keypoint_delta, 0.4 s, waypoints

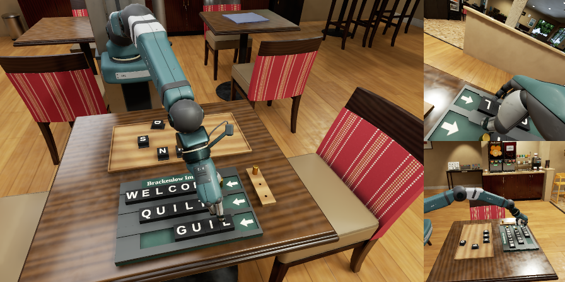R 27 510 383, 29 95 10, 6 8 -99, 26, tips 15 18 124, 15 75 126, 7 43 65. Camera 1328, 1 62 78, 100 -1 0

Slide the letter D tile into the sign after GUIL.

R439486563538462553503500555t500496500i500505500m500500508
